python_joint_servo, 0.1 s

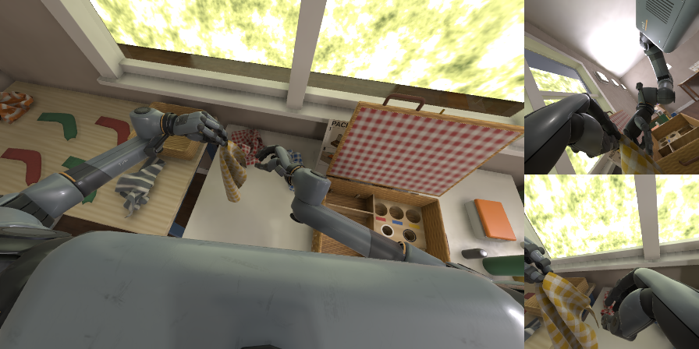R joints 6 38 -60 116 -17 -33 112, 444 49 1046, 9 78 -62, 99 -11 1, 13, tips 17 34 123, 25 63 124, 6 63 124, -13 40 66. L joints 12 59 -37 87 -25 71 68, 451 161 1131, -1 -78 -62, -1 62 -78, 0, tips 14 -39 124, 24 -48 124, 6 -51 125, -14 -43 56. Torso joints 867. Base. Head 6 63. Camera 113 6 1601, 45 5 -89, 10 -99 0
right.servo_j([0.111, 0.667, -1.040, 2.024, -0.292, -0.584, 1.956])
right.gripper.move(0.013)
right.move_thumb(0.017, 0.034, 0.123)
right.move_index(0.025, 0.063, 0.124)
right.move_middle(0.006, 0.063, 0.124)
right.move_ring(-0.013, 0.040, 0.066)
left.servo_j([0.210, 1.038, -0.649, 1.519, -0.429, 1.244, 1.180])
left.gripper.move(0.000)
left.move_thumb(0.014, -0.039, 0.124)
left.move_index(0.024, -0.048, 0.124)
left.move_middle(0.006, -0.051, 0.125)
left.move_ring(-0.014, -0.043, 0.056)
torso.move(0.867)
base.move(0.000, 0.000, 0.000)
head.move(0.101, 1.098)

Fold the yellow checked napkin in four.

right.servo_j([-0.020, 0.505, -0.985, 1.927, -0.498, -0.575, 2.031])
right.gripper.move(0.002)
right.move_thumb(0.018, 0.038, 0.121)
right.move_index(0.025, 0.060, 0.123)
right.move_middle(0.006, 0.060, 0.123)
left.move_thumb(0.020, -0.063, 0.115)
left.move_index(0.023, -0.039, 0.120)
left.move_middle(0.006, -0.042, 0.119)
left.move_ring(-0.013, -0.042, 0.056)
